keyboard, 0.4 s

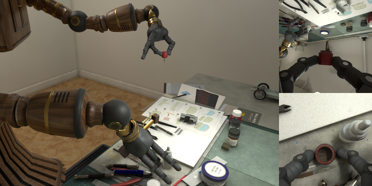R 40 496 580, 40 86 32, 65 -2 -76, 36, tips 0 -28 145, 23 101 130, 0 26 147, -23 102 129. L 106 255 947, 22 56 -80, 96 0 27, 18, tips 0 18 144, 23 -87 141, 0 -17 146, -23 -87 141. Camera 1239, 1 42 91, 100 -2 0

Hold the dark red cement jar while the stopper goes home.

R> x25 thumb 0 14 -6 index 0 -4 3 middle 0 -24 -11 ring 0 -3 2 L> x15
